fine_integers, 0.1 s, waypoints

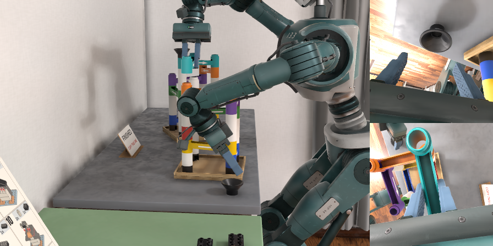R 428 206 330, 2 31 -95, 100 -5 1, 23. L 292 410 81, -53 -13 -84, 25 -97 0, 80. Base. Camera 263 1706 486, 12 -97 -22, -99 -12 -1
42833,20616,32972,-21048,-20054,-3420,2309,29213,40967,8080,29244,3776,-8641,8038,0,0,0

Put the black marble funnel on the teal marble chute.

42907,20673,30836,-20995,-20184,-3355,0,29262,40939,4501,29239,3663,-8542,8038,10,9,0
